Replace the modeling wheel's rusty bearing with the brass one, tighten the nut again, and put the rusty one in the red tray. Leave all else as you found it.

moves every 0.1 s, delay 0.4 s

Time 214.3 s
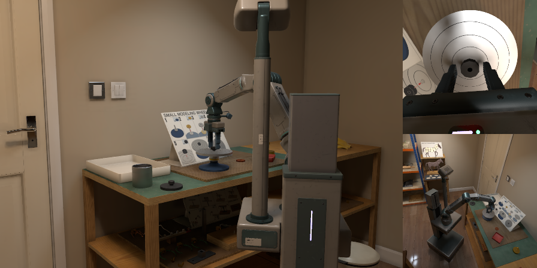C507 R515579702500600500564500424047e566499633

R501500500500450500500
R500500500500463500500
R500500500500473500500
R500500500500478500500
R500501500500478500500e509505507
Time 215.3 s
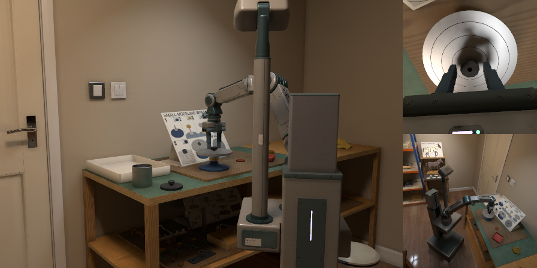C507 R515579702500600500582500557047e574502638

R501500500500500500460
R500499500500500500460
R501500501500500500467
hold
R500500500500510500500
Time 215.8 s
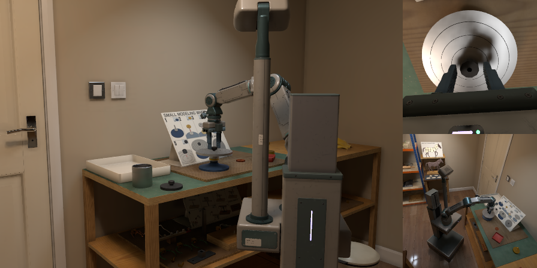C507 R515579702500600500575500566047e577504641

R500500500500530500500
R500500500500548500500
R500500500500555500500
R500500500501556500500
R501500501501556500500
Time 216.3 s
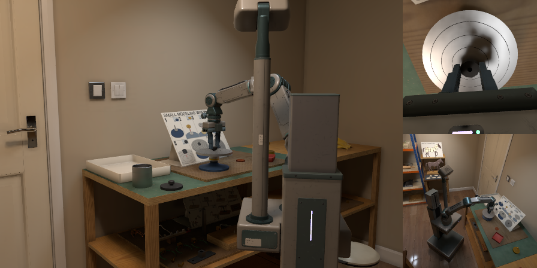C507 R515579702500600500578500563032e577504640

R501500501500556500500
R501500501500555500500
R501500501500555500500
R501500501500556500500
R501500500500556500500
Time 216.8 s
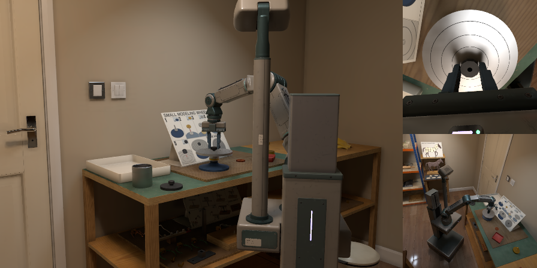C507 R515580701500600500595500468032e572501637

R501500500500556500500
R501500500500556500500
R501500500500556500500
R501500500500556500500
R501500500500555500500
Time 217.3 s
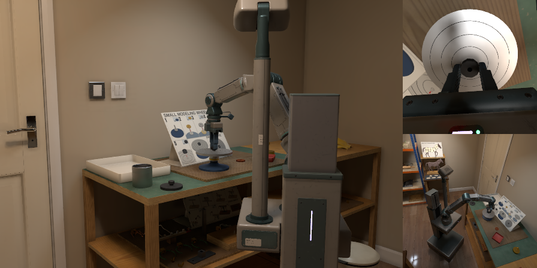C507 R515580702500600500526500403032e567500633

R501501500500555500500
R501501500500556500500
R501501500500556500500
R501501500499556500500
R501501500499556500500
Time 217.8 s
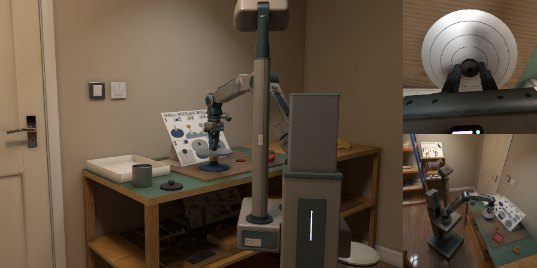C507 R515580702500600500442500419032e562499630

R501501500500556500500
R501501500500555500500
R501501500500555500500
R501501500500556500500
R501501500500556500500
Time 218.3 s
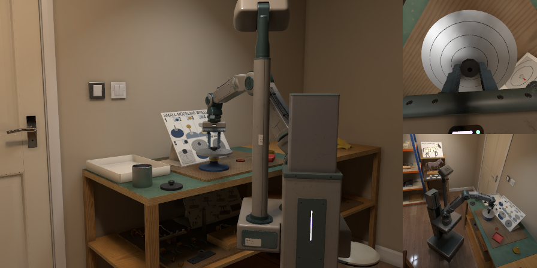C507 R515580702500600500401500514032e557499627

R500501500500556500500
R500502500500556501500
R500502500500556501500e486503494
R500502500499555500500
R500502501499555500500
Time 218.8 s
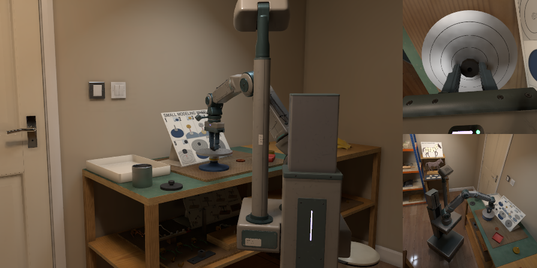C507 R515580702500600500456500590032e552499624

R500502501499556500500
R500502501499551500500
R500502501499539500500
R500502501500529500500
R500502501500525501500
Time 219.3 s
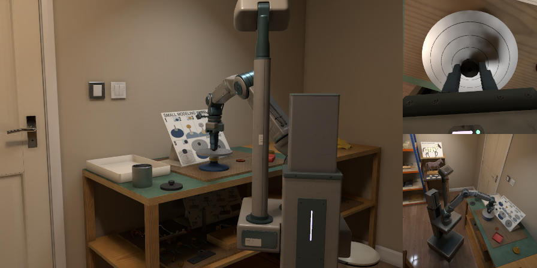C507 R515580702500600500550500586032e546501621

R500503501500524501500e483509494
R500502501500515501500
R500502501500506500500
hold
hold
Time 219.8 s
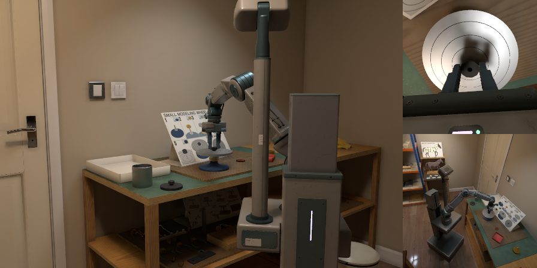C507 R515580702500600500591500541032e542502619

R500502501500499500515
hold
hold
hold
R500500500500496501500
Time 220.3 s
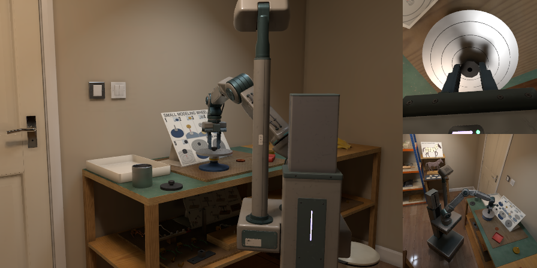C507 R515580702500600500595500531032e538505618

R500500500500478500500e502498500
R501499500501458500500
R500499500501447500500
R501500500500445500500
R500500500500444500500
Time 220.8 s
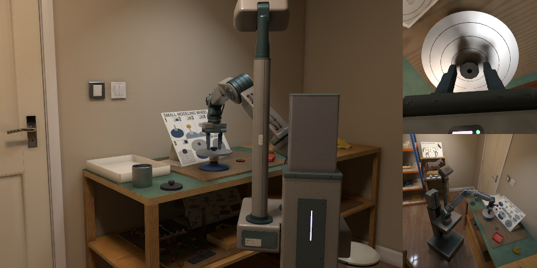C507 R515581702500600500594500533047e538505618

R500499500500444500500
R501499500501444500500
R500500500501445500500
R500500499500445500500
R500500500500444500500
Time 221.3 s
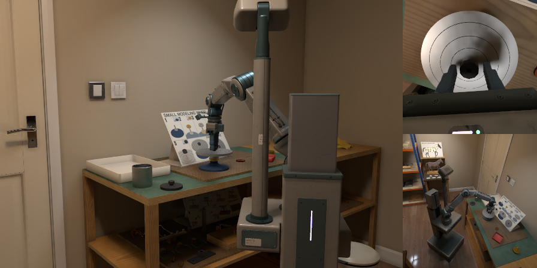C507 R515581702500600500536500593047e543502620

R500500500500444500500
R500499500501444500500
R500499500500445500500
R501499500500445500500
R501500500500445500500e508499504
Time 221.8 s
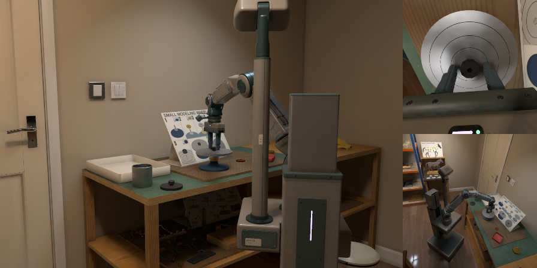C507 R515581702500600500442500582047e549500623

R500499499501444500500
R500500499500444500500
R500500500500444500500
R501500500500445500500
R500500500501445500500
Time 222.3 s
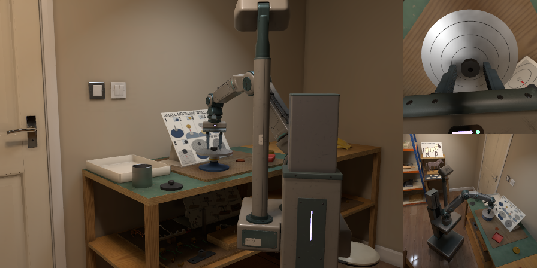C507 R515580702500600500401500488047e555499625

R500500500501444499500
R500500500500444499500
R500499500500444500500
R501500500500445500500
R500500500500445500500
